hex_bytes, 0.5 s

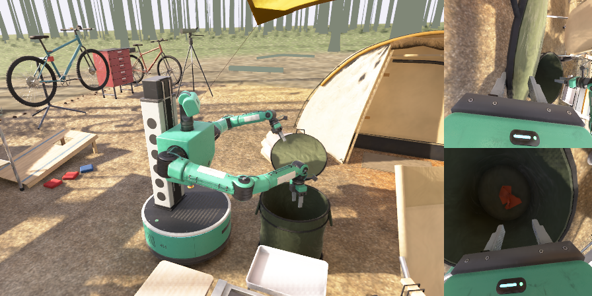R 395 924 1320, 1 100 -6, 25 -6 -97, 60. L 416 762 1835, 41 75 -51, -9 -53 -85, 45. Camera 1341, -1 40 92, 100 3 0

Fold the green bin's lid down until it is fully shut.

497A5641B82781CAB573E838D8D6B5B30966AD3975
